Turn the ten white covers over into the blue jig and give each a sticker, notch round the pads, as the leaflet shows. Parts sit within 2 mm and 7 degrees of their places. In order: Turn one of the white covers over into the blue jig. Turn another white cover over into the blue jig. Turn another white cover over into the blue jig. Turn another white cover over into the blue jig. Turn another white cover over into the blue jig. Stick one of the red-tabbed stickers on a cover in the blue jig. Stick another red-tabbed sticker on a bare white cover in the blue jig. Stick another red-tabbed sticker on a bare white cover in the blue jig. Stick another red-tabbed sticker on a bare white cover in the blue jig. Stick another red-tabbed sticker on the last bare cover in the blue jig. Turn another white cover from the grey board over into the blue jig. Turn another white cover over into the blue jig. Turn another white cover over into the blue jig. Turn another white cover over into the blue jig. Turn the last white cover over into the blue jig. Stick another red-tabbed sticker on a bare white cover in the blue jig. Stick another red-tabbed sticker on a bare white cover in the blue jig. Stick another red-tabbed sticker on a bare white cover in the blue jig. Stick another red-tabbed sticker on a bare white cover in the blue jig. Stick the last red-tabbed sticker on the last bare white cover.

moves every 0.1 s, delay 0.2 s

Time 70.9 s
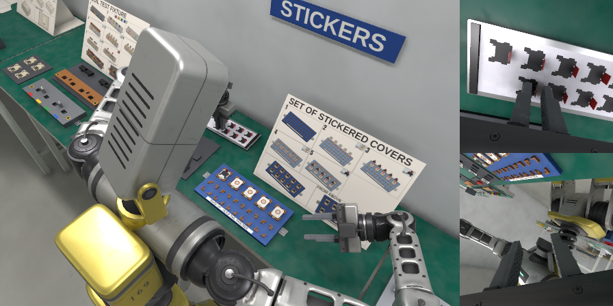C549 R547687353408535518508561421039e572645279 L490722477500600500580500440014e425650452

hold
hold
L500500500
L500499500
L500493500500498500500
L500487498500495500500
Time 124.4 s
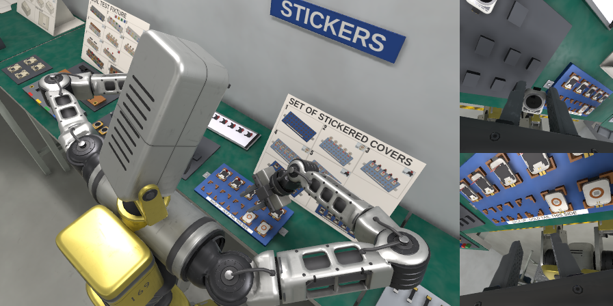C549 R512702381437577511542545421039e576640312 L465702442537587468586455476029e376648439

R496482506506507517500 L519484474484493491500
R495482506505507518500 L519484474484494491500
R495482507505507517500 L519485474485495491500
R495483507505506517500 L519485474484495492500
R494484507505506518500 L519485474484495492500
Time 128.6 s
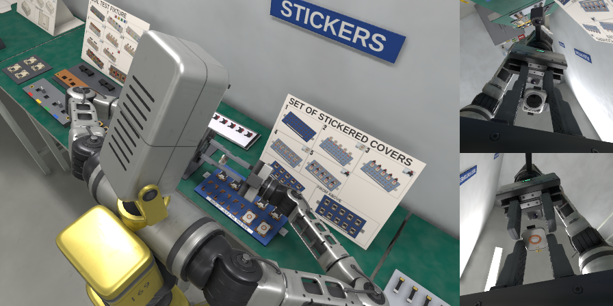C549 R495674397416476549447557437029e570680305 L497679401576500435553443562036e386662444

R506502495497499491500 L489502509498499515500
R505503495497499488500 L487503510497499518500
R505504495497499486500 L485504511497498518500
R504506495497498486500 L483505512497497518500
R504507496497497486500 L482506512497497519500
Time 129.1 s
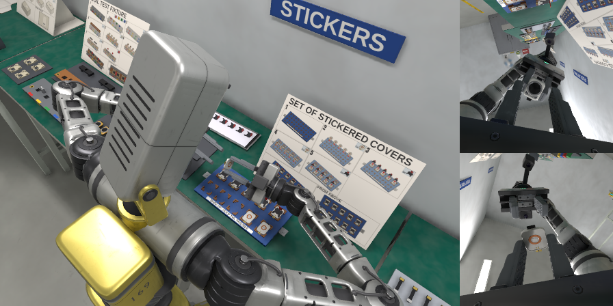C549 R499675394413492549457563435029e573672301 L490680406575517436564460565036e380655442

R503508496496497486500 L481506513497496519500
R503509496496497486500 L480507514497495519500
R503509496497497486500e504476503 L479507514498494518500
R503510497497497486500 L479508514498494518500
R502511497497496486500 L479508514498493518500
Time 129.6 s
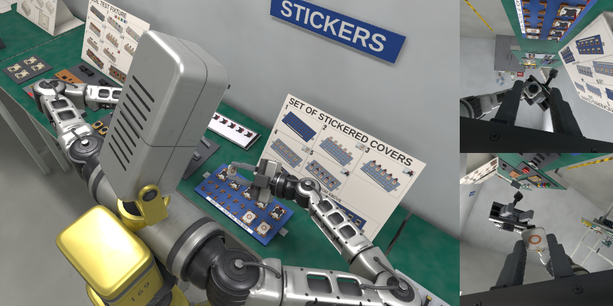C549 R501679392412518544479567429029e576660301 L480684413570539441568488572036e371650436

R501511497496495486500 L479508515499493518500
R502511497496495486500 L478509514499492518500
R502512497496496486500 L478510515499491517500
R501513497496495487500 L478509515499491517500
R501513498496494487500 L478509515499491517500
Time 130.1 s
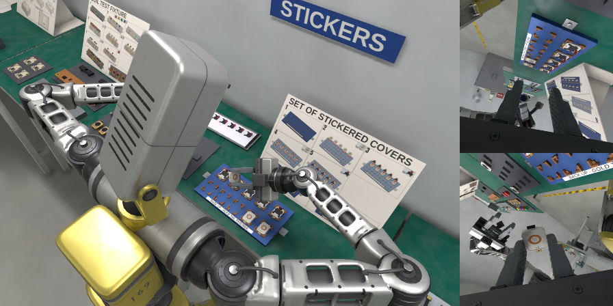C549 R502685390417544535502565424029e577649306 L467689421561560449557512581036e365649431

R502513498496494487500 L478510515500490516500
R501513498496494487500 L478511514501490516500
R501513497495494487500e496480518 L478511514501489516500
R501514498495494487500 L479511514501488515500
R501514498495493488500 L479511514502488514500
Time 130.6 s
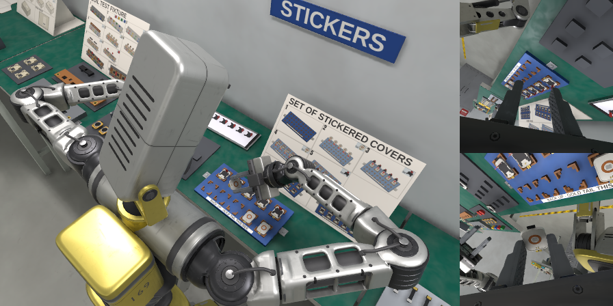C549 R503693389428566522526555421029e576641314 L455694429548577459534526590036e361649427

R501514498495493488500 L480512514503488514500
R500515498495493488500 L480512513503488515500
R500515499495493489500 L480512512503487514500
R500515499494492489500 L481512512503487513500
R500516498494492489500 L483513512504487513500
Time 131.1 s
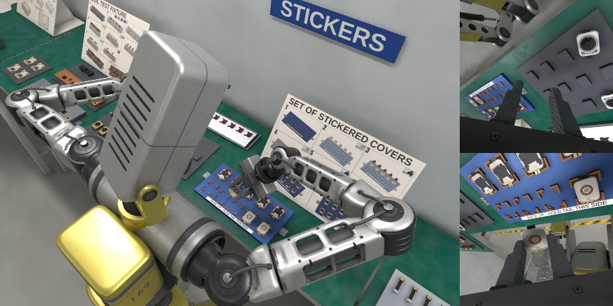C549 R503701388443582506548539421029e572633326 L443700437533590472504528596036e359649424

R500517499494492489500 L484514511505486513500
R500516499493492489500 L485513510505486512500
R500516499493492490500e484494527 L486513509505486511500e501504501
R500516499494493491500 L488514508506486511500
R500514499494493492500 L491513507507487510500
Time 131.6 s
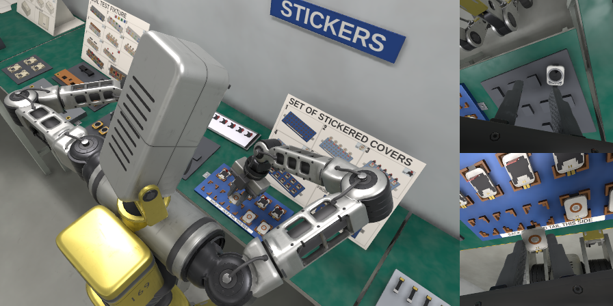C549 R503710387462592488566518427029e566630340 L434708443516598486473518595036e359649423

R500513499494494493500 L493513504506488509500
R500510500496496495500 L496511502505491506500
R500507500497497496500 L498508501504494504500
R500504500 L500504500502496503500
hold
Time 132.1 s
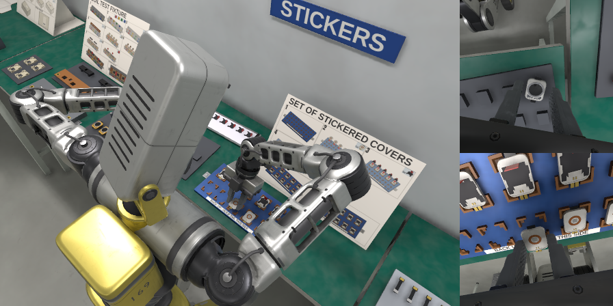C549 R503717387476594475574502433029e558630352 L430714446502600499451502587036e360650425

L500500500500500500500
hold
R500501500 L500501500
R500504500 L500506500
R500507500 L500512500
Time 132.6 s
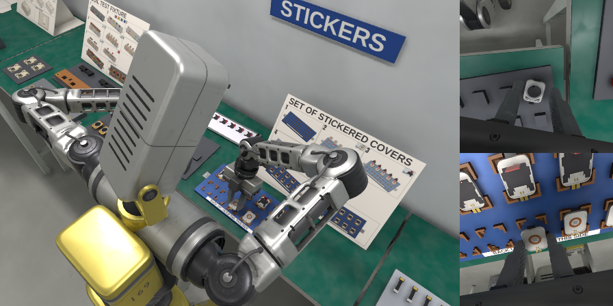C549 R503717387477594474575500434029e557630353 L430715446500600500449500586036e361650426

R500507500 L500513500
R500506500 L499510500
R500505500 L499507500
R500503500 L500505500
R500502500
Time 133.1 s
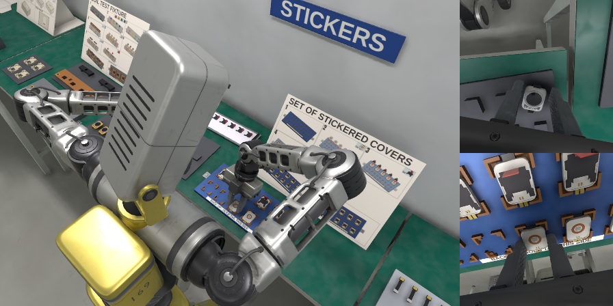C549 R503721386477594474575500434029e557632354 L430721446500600500449500586036e362650427

hold
R500501500500500499507 L500500500500500500491
hold
hold
hold
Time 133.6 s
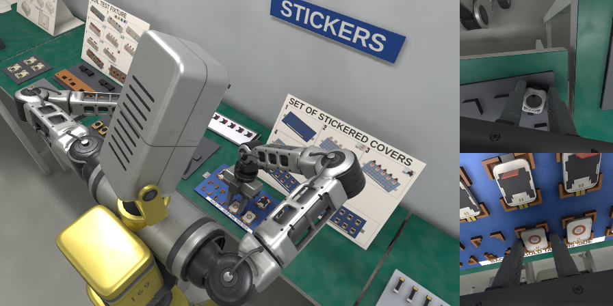C549 R503721387478594474575500434036e557632354 L430722446500600500449500586029e362650427

R500499500 L500499500
R500494500501500501500 L500494500498502499500
R500489500502501502500 L501488499497505497500
R500487500503503505500 L503486498496508494500
R500488500505506507503 L506486496495511492500
R501488500506507509500 L509486494494513490500
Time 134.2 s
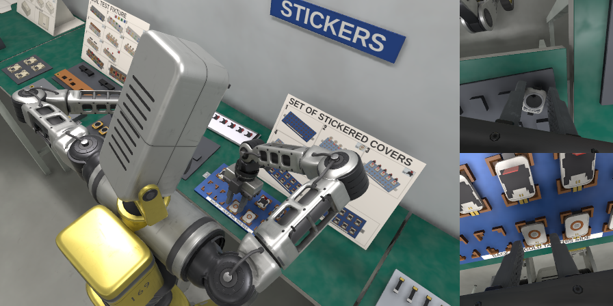C549 R503718386475594477574503433036e558631353 L430718445503600497454504589029e361650426

R501486501507507510500e516499475 L512486492494514489500
R501485501507508511500 L514486491494514489500
R501485500506508511503 L516486490495514489500
R501486500506508511503 L518486489495514488500
R501485501506507511500 L519486487495514487500
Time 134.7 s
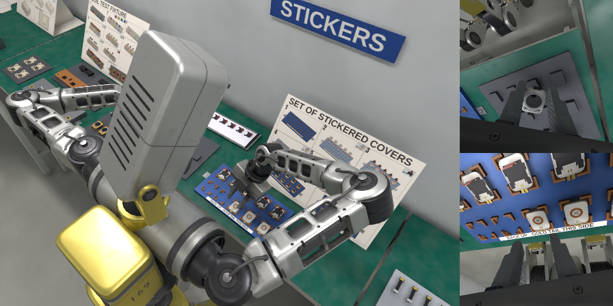C549 R504711387456590493562524425036e566631340 L436710441520596483480521596029e359650423

R500485501506507512500 L519486487496514487500
R500485501505507512500 L520486487497513487500
R501485501505507512500 L521487486497512486500
R501485501505507512500 L522487485497512485500
R501486501505506512500 L522487485498512485500
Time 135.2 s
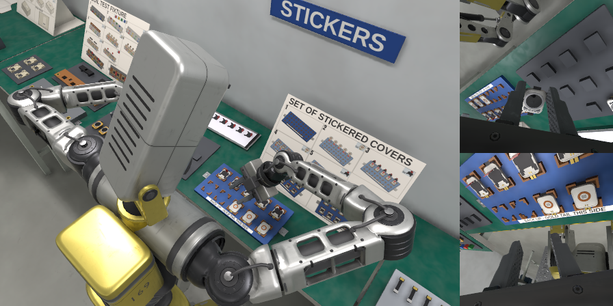C549 R504702387438578509543544421039e573636325 L447702434537588469512529595029e360650425

R501485502505506513500 L523487485499512485500
R500486501504506513500 L523488485499512485500
R500486501504506513500e502513482 L523488484499511485500
R500486502504506513500e502512482 L523488484499510484500
R500486502504505514500e501514485 L523488484500510483500
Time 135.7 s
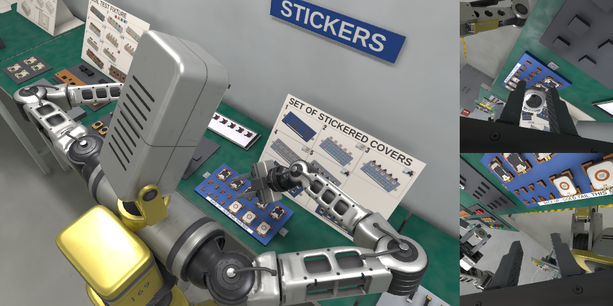C549 R504694388423560524521559422039e577644312 L460695426551574456541524588029e363649428

R500487502504505514500 L523489485500509483500
R500487502504505514500 L523489485500508484500
R499486502504504514500 L523489485501508483500
R499487502503504514500 L522490484502508482500
R499488503503504514500 L522490485502507482500e512499510
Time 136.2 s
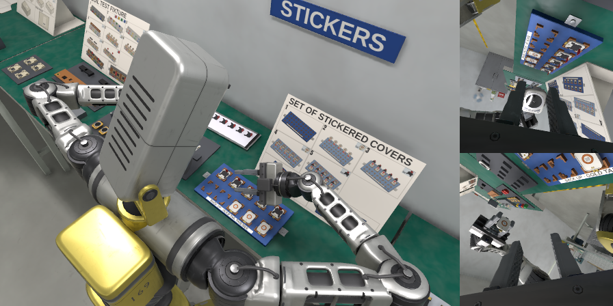C549 R504686389414536536497567426039e577652304 L473689417563556446561507579029e367650433

R499489503504504514500 L522490485501506482500e514500512
R499490503504503514500 L521491486502506482500e514502511
R498490503503502514500 L520491487503505482500
R497489503503502515500 L520491487502504481500
R497491504503502515500 L519493487502504481500
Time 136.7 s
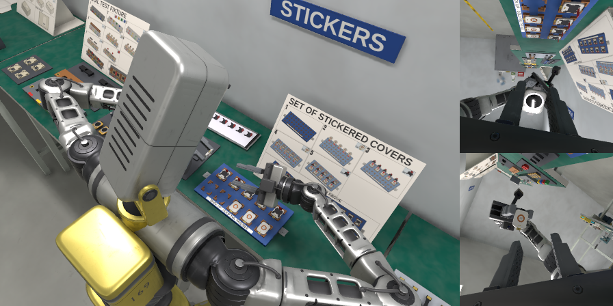C549 R504680391410509543474568431039e576661299 L485684409571535439569481570029e374650439

R497493504503502514500 L517494488503503481500
R496494504503502513500 L515494489503502482500
R495495504503501512500 L513495490503502483500
R496497504502500511500 L510497493503501484500
R497498503502500509500 L507498496502500487500
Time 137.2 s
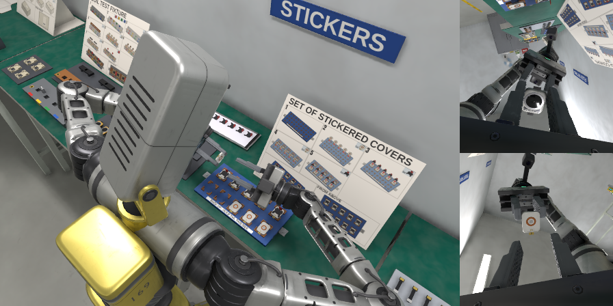C549 R502676393413483546454562436039e573672300 L495680402576512436562455564029e382656443

R497499502502501506500 L504499497501500491500
L502500498501500495500
R500500500500500501500
hold
hold
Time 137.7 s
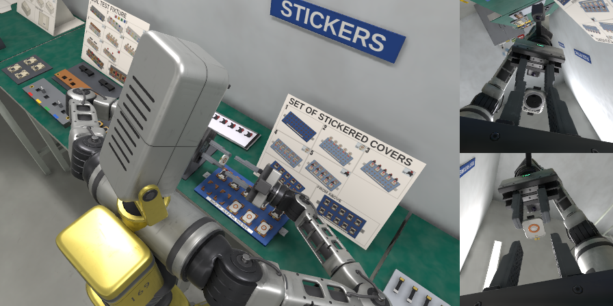C549 R500675394416472546447558438039e571679301 L498679400576500436553443563029e386663444

R498499501499501499500
R495497503498501498500
R493498505498501498500
R493499506
R493500506
R493500506
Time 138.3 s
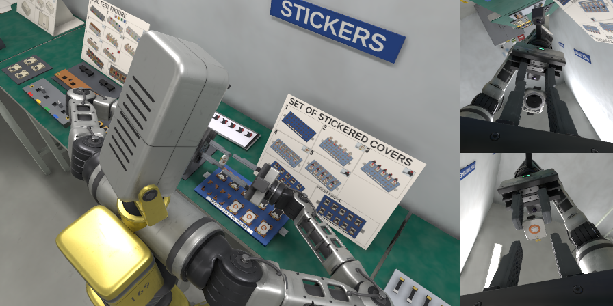C549 R499674395416474548447557437039e571678302 L498679400576500436553443563029e386663444

R495500504
R497500503
hold
hold
R500501500500500500488
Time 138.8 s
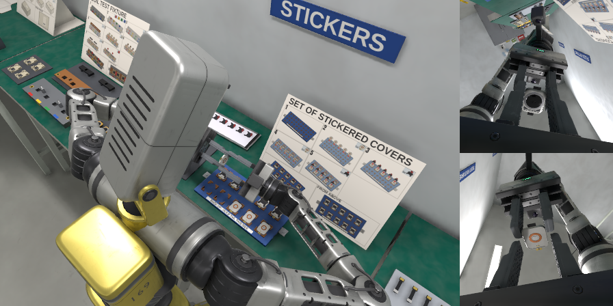C549 R496674398416474548447557437039e570679306 L498679400576500436553443563029e386663444

hold
R500500500
hold
L500500500500500500507
hold
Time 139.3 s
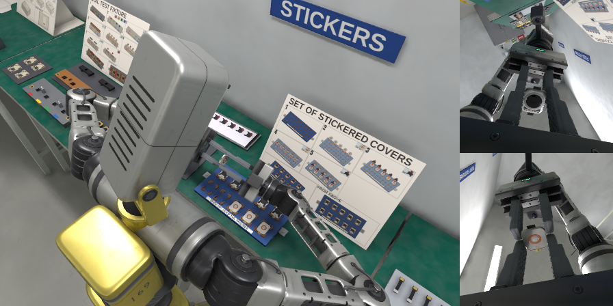C549 R495674398416474548447557437029e570680306 L498679400577500436553443563029e386663444

hold
hold
R501500499 L499500500
R505500495499500498500 L494500504502501500500
R508500492499500495500 L490500509504501501500
R507501493498500491500 L489501512508500503500
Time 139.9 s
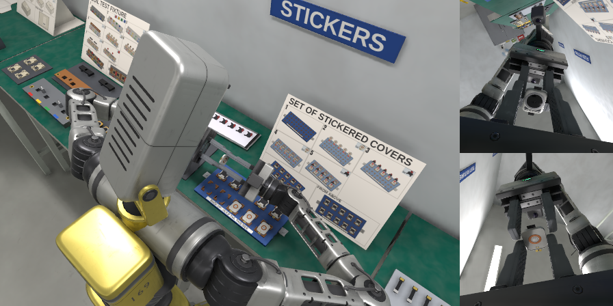C549 R496674398416475548447557437029e570679306 L498679400577500436553443563036e385663444

R505503495497499487500 L489503514513500504500
R503505496496498485500 L488504517516502505500
R502507496496498484500 L488505520517502506500
R501508497496497483500 L487507523517502506500
R501510499496497482500e506469508 L486508526516503506500
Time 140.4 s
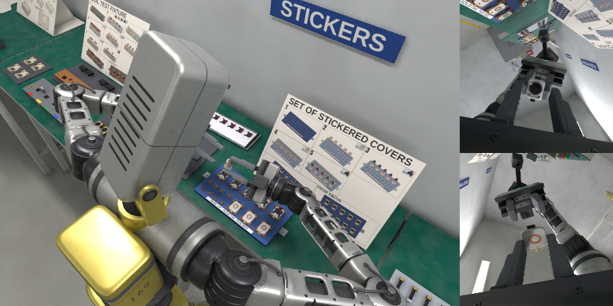C549 R499675394412493547459563434029e574669302 L491680407575517436557435550036e380657441

R500511500496496483500 L486509528516503506500
R499511499496496483500 L486510528517504506500
R498513499496495483500 L486510528517504506500
R497513500496495483500 L485510529516505506500
R497514501496495484500 L485511530516505507500e501494502
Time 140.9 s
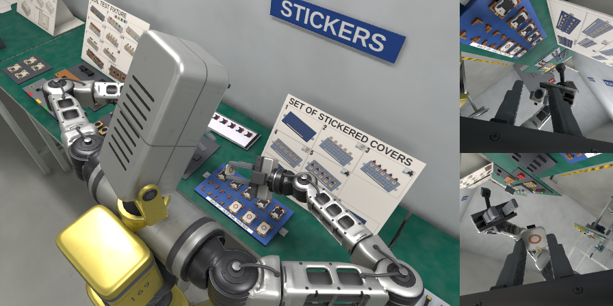C549 R499681393413526541485567427029e577654306 L484685422568545442567430525036e376652440

R497514501496494484500 L486512530516506507500e504494504
R497515501495493484500 L486512529515506507500e505496503
R497516501495493484500 L486513530515506507500e505498504
R496516501495493484500 L486513530515507507500e507498504
R496516501494493485500 L486513529515507508500e508498504
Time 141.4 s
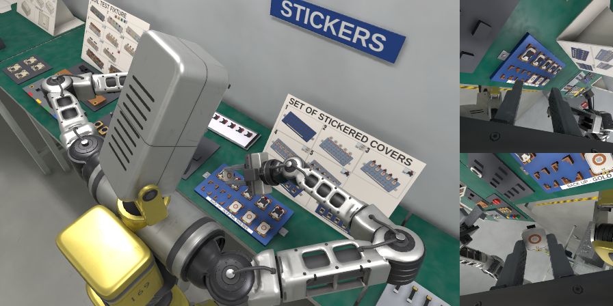C549 R497689394421555529514561422029e576641318 L475691438555569453577436497036e377649440

R497516502494492485500 L487514529514508509500e508498505
R497517502494492485500 L487514528514508509500e509498505
R496518502494492486500 L487515527514508509500e509498505
R496518501494491486500 L488516526513508509500e509499505
R496519501493491487500 L489516525513509509500e510499505
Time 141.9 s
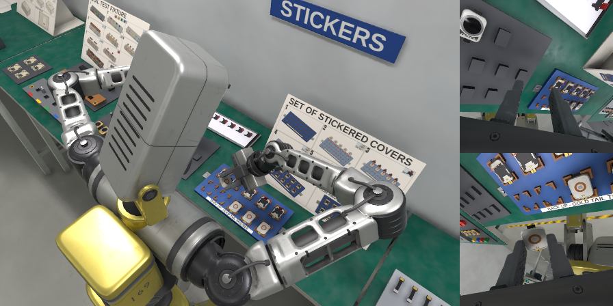C549 R496698395438578511542544421029e569629334 L468699454537587468583453469036e381648443

R496519502493491487500 L490516523513509510500
R497519502492490487500e473494533 L490516521512509510500
R497519501492490488500 L492517518511509510500
R497519501493492489500 L494517514510508510500
R498517501493493491500 L496515510509507508500
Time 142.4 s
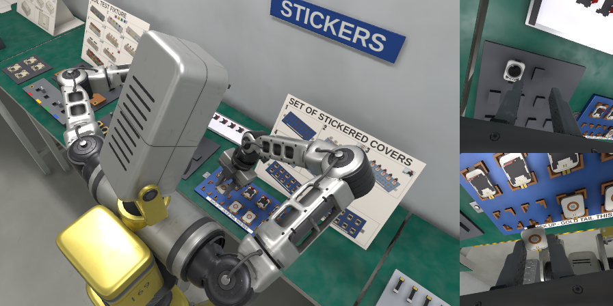C549 R494709395459591490564520426029e556624352 L462707468517598486582478447036e387648446

R499513501495494493500 L497512506507506507500
R499510500496495495500 L499509502505504505500
R500505500498497497500 L500504500503502503500
L500501500
R500500500 L500500500
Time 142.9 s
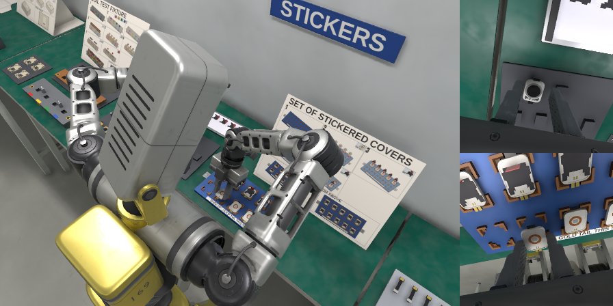C549 R492717396476594475575501434029e545627363 L459715473501600499576499435036e392648448

hold
L500501500
R500503500 L500507500
R500507500 L500512500
R500508500 L500512500
R500506500 L500509500
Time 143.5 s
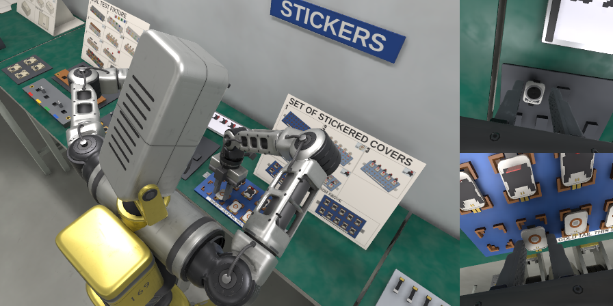C549 R493718396478594474576500435029e544627364 L459717473500600500576500435036e393649448

R500504500 L500507500
R500503500 L501505500
R500502500
L500501500
R500501500500500500507 L500500500500500500491
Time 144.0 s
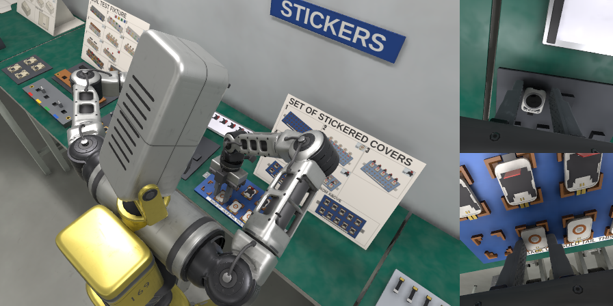C549 R493721396477594474576500435029e544629364 L459721473500600500576500435036e393650448

hold
L500500500
hold
R500499500 L500499500500500499500
R500493500501502501500 L500493500498499498500
R500486500503503503500 L500486498496497496500
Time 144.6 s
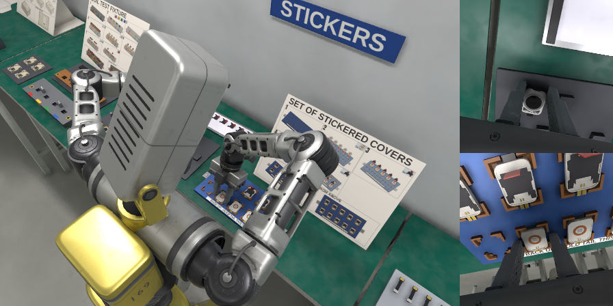C549 R493721396478594474576500435036e544630365 L459722473500600500576500435029e393650448

R501483499506506507500 L502483494494494493500
R502483498507508511503e523492476 L505483490491492491500
R504482498508509513500e527495471 L508481485489491490500
R504482498508510513500 L510481480488491489500
R504481498508510514500 L512481476487491489500
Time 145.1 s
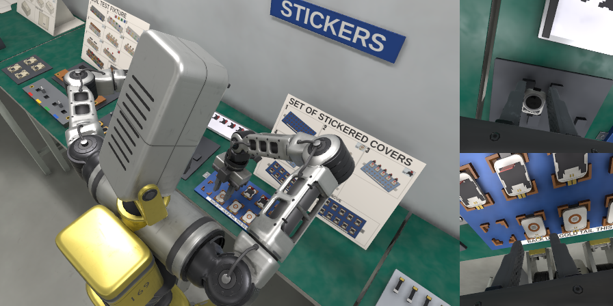C549 R493714395466593484569513429038e551626357 L460715470511599491580486442029e389649447

R505481497508509515500 L513482474486490490500
R506481497507509515500 L514482472486491490500
R506481497507509515500 L514482470486491490500
R505481497506509516500 L515483469485491491500
R505481497506508516500 L516483468485492491500
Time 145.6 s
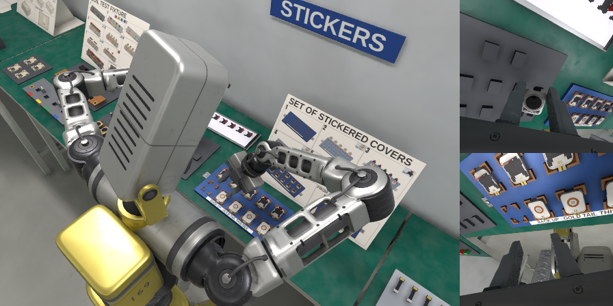C549 R496704394442581506548540422039e567629338 L467704457533590472583458464029e383649444

R506481498506508516500 L516483467485493492500
R505482498506508517500 L516483467484493492500
R505483497505507517500 L516485467483493492500
R505483498505506517500 L517485467483493492500e496500498
R504483498505506518500 L517485467484494493500e497499499
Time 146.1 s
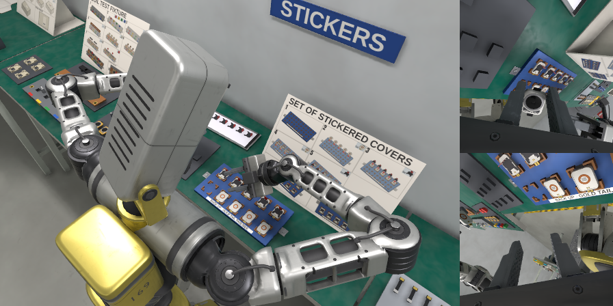C549 R499693393422558526519560422039e576641318 L476695439552572455578438492029e379650441

R504483499504506518500 L517485467483494493500
R504484499504505518500 L517486468483495493500
R503485499505504518500e498522484 L516487469483495493500
R503486500504504519500e497521488 L516488470482496493500
R502486501504504519500 L515489471482497493500
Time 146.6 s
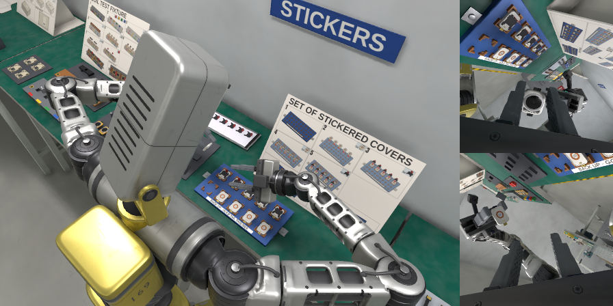C549 R501684392412527539488568427039e577655305 L486687421567548443568430522029e378652441

R500488502504503519500 L515490473482497494500
R499490502504502518500 L514491475482498494500
R498492503504502517500 L512493480483499494500
R497494503504502515500 L509495485485499495500
R496497503503501512500 L506497490488499496500
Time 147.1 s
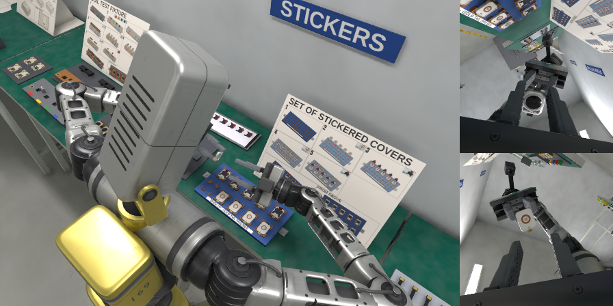C549 R502677392411492545460564434039e574668300 L494681405575518436558435550029e382657443

R496499503502500509500 L504499494492500497500
R498500502501500505500 L502500498496500498500
hold
hold
R500500500
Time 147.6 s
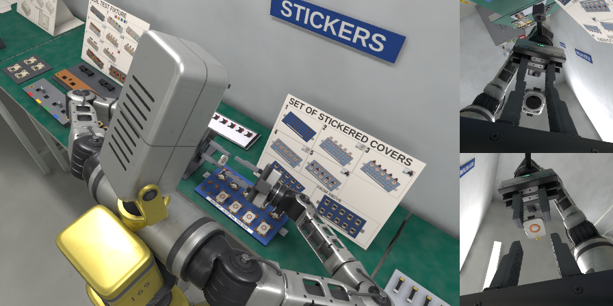C549 R500675394416472546447558438039e571677302 L498679400576500435553442562029e385665443

hold
R497498500499501498500
R494497501499502497500e500501497
R492497504499502497500e498505501
R491499507e498506506
R491500507
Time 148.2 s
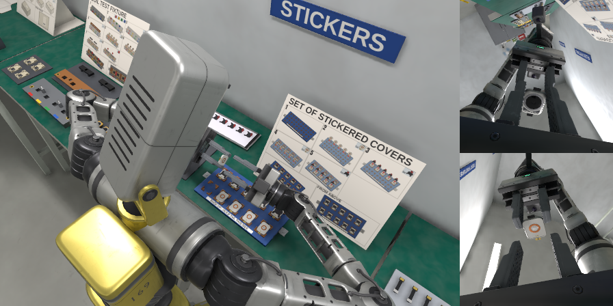C549 R499674394416474548447558438039e571677301 L497679400576500435553442562029e385665443

R493500506
R496500504
R497500503
hold
hold
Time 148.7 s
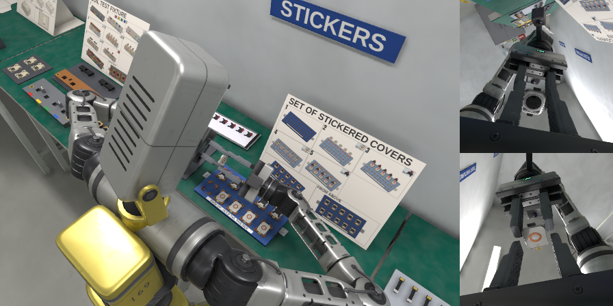C549 R495674397416476548447559438039e570680305 L497679400576500435553442562029e385665443

R500500500500500500488
hold
hold
hold
L500500500500500500507
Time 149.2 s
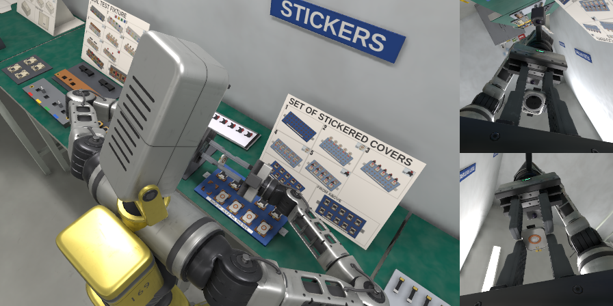C549 R495674398416476548448559438029e570680305 L497679400576500435553442562029e385665443

hold
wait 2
R501500499
R505500496499500497500 L495500505502500501500
R508500492499500494500 L490501510505500502500
R506502493498499490500 L490502514509501503500
